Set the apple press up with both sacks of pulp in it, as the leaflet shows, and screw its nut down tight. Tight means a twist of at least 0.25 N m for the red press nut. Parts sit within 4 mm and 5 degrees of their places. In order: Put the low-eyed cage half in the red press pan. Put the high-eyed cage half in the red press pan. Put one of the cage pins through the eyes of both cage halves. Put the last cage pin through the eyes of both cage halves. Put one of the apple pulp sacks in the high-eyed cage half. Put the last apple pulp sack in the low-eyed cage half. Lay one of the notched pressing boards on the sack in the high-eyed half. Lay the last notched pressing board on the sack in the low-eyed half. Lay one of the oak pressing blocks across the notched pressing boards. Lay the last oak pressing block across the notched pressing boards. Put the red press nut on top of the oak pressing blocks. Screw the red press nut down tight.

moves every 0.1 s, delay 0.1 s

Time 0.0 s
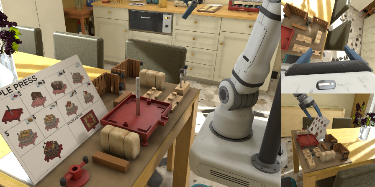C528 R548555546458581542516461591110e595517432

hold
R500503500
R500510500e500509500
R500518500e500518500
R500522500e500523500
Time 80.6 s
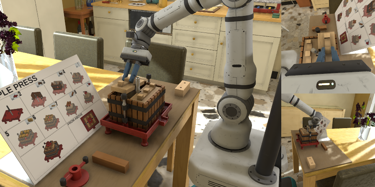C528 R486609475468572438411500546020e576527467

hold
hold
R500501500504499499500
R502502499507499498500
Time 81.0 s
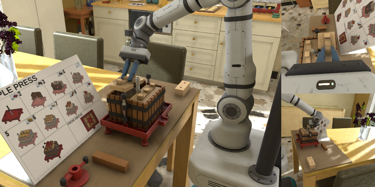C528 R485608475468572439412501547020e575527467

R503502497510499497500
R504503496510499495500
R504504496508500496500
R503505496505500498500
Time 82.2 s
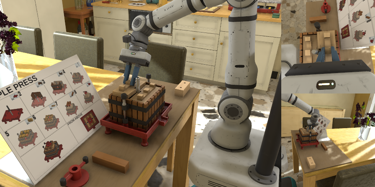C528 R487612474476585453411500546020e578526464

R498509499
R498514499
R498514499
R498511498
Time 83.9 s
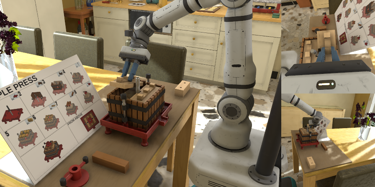C528 R485608475469572438411501546020e575527467

R502502499515499495500
R503502498517500493500
R504502497514500494500
R503503497509500497500
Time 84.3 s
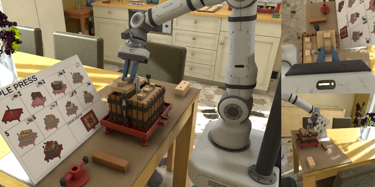C528 R486609475476586455411499546020e578526464

R502504498
R501504499
R501503501
R502502502500500499500
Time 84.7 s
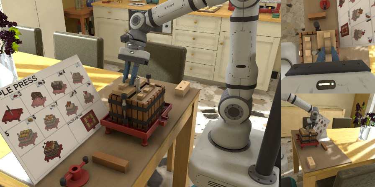C528 R487611474478589460411498546020e580526463

R501502501502500499500
R500503500503500498500
R499502499
R498503499
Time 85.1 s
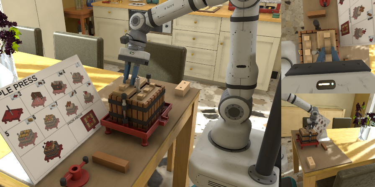C528 R487612474479590463411499546020e580526463

R498508500
R499513500
R499511500
R500506500
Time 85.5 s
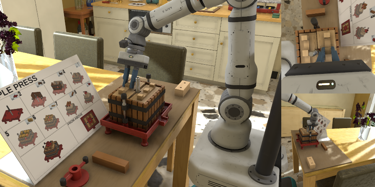C528 R487616474480590462411499546020e578526464

hold
hold
R500500500500500500515
R500500500500500500505
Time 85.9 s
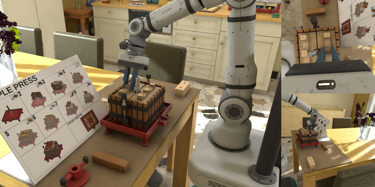C528 R487617474479590462411499546020e577526464

hold
hold
R500499500
R500491500
R499483501
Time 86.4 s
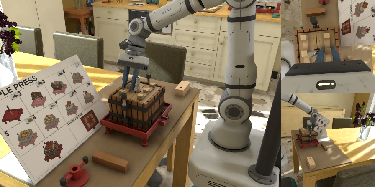C528 R487617474479590462411499546025e577526464

R496481507
R492484516498500501500
R487490529496500502500
R485495540494500503500
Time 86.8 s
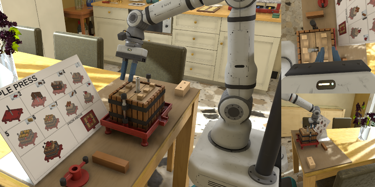C528 R484609479478589461411499546025e577526464

R486500547491501504500
R489503549489502505529
R491509547489502505500
R493515544490501505500
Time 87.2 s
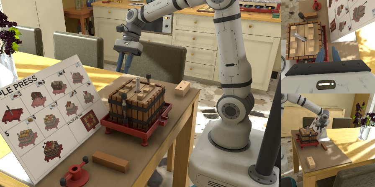C528 R479609499472582449412500547025e566529475

R495523536491501505500
R496529528492501505500
R497536520495501503500
R498541514
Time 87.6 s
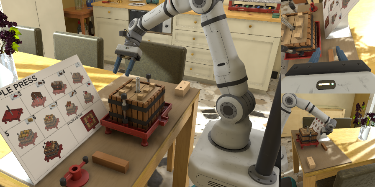C528 R477620513466572440413500549054e557535489

R499537506
R500527501
R500514499
R500505499
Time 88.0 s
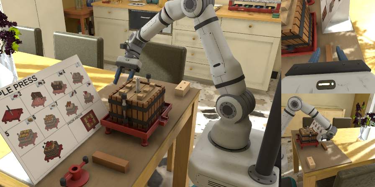C528 R476634516466572439413500549054e551540496

hold
hold
R498507496
R496516492500499500500
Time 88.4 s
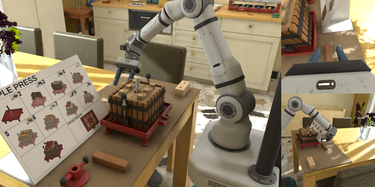C528 R476634516466572439413500549054e551540497

R494524489
R493527488
R494524488
R495518491
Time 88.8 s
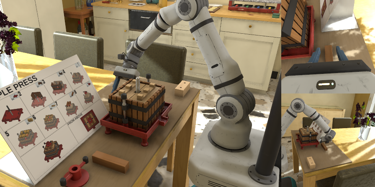C528 R473645511467572439412500548054e546543498

R497514494
R498511495
R499506497
R500502499
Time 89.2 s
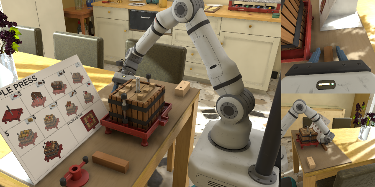C528 R472651508467572439412500548054e543545499

hold
hold
R500499500500500500464
hold
R500500500
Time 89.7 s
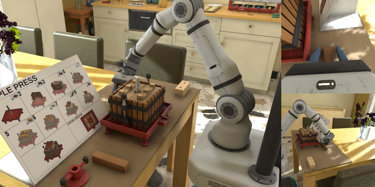C528 R472651508466572439412500548051e543545499

hold
hold
hold
R500498500
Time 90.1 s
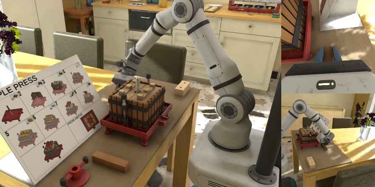C528 R472651508466572439412500548030e543545499

R500491500501502501500
R499481501502505503500
R498472502504512506500
R496466503505519509500
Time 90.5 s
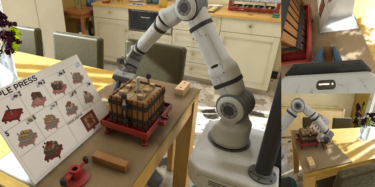C528 R472646508461572443415496553029e545543497

R495463504506523510500
R495463504506524510500
R496464504506525509500
R498464503506525509500
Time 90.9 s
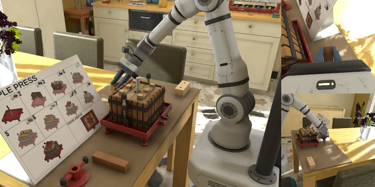C528 R470632510438569463435482574029e560533484

R500464501504526509500
R501464498503526509500
R502463495502526509500
R504463492500526508500
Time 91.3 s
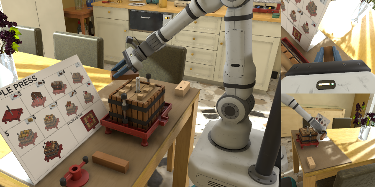C528 R470615510420560499476470592029e576527468

R506465487496526507500
R507468484494524506500
R506478486495517503500
R505489491496509501500
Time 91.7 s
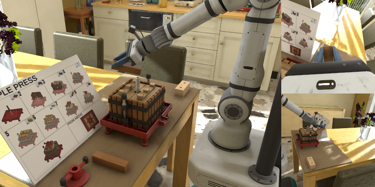C528 R472601505419553525513474596029e593526457

R502493494497505501500
R502494494497505501500
R503495492496505500500
R504496492496504500500
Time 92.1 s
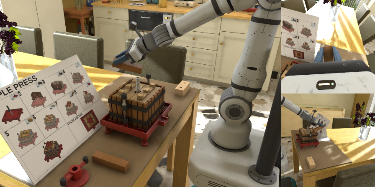C528 R474598502421553530523479595029e598526456

R504495493496504499500
R504494493496504499500
R504494492496505500500
R514495482493507499500
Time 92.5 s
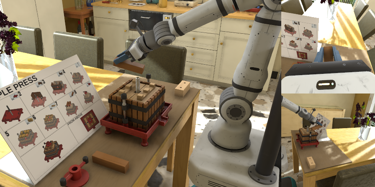C528 R475596498423555532529485595029e602526455

R526496469489510498500
R530506467487510495500
R524518475488508492500
R514526485491506491500
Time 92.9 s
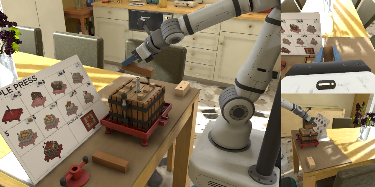C528 R486597487430564533541497591029e613529456

R508525493494504492500
R503516498497502495500
R500506500499501498500
hold
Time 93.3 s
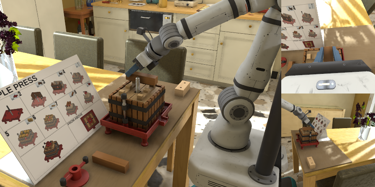C528 R488605484438572532546500589029e611528457

hold
R498503498500499500500
R497506496
R497508497500499500500
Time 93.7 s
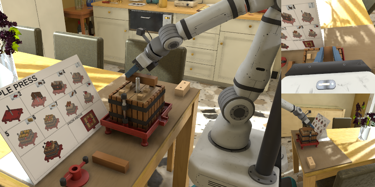C528 R488606484438572531545500589029e610528457

R499509499
R500510500
R500509500
R500505499
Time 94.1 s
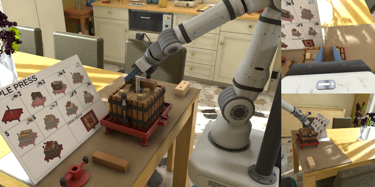C528 R487610483438572531545500589029e608527458

hold
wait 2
R500501500500500500515
R500501500500500500507
hold
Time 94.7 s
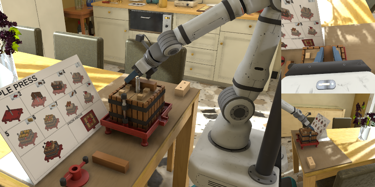C528 R487611483438572531545500590029e607527458

hold
hold
hold
R500495501
R500487501
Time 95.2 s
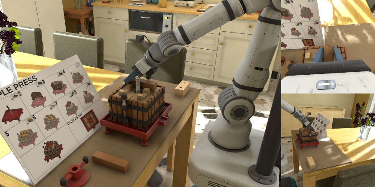C528 R487611483438572531545500590036e607527458

R499482497
R497483490
R492488480
R488495468
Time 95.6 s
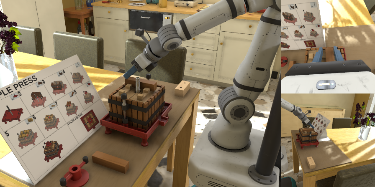C528 R487605481438572531545500589036e609528458

R487500458
R487501452
R490501449500500500518
R493502447
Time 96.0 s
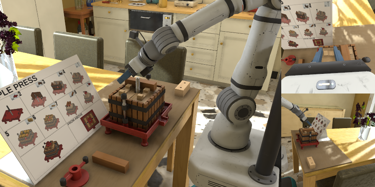C528 R482604468438572531545499589036e603527462

R496502447
R500502447499499500500
R504504447
R508507448
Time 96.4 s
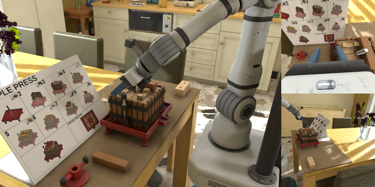C528 R480604442438572532545499589054e593526462

R509512450
R510518452500499500500
R510525457
R509532463499499499500
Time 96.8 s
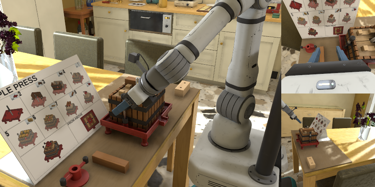C528 R483608423438572531545499590054e584526456

R506538471
R504543480
R502541488
R499533495
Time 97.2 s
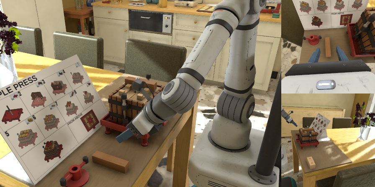C528 R486625408438572531544499590054e574527445

R499521500
hold
hold
R500500500
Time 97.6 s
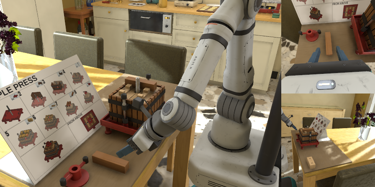C528 R486634407438572530544500590054e569529439

hold
R498504501
R494511504
R490520506500499500500
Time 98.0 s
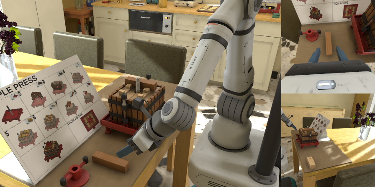C528 R486635407438572530544500590054e569529439

R488526507
R488526507
R490522505
R492517504
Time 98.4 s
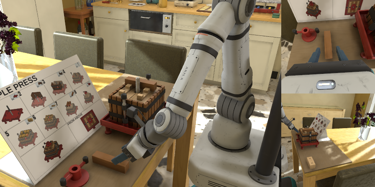C528 R481645410438572530543500590054e562532434

R494513503
R496509502
hold
hold
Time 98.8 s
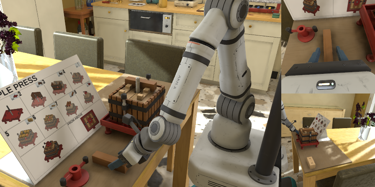C528 R478650411438572530543500590054e557534431

hold
hold
R500500500500500500464
hold
hold
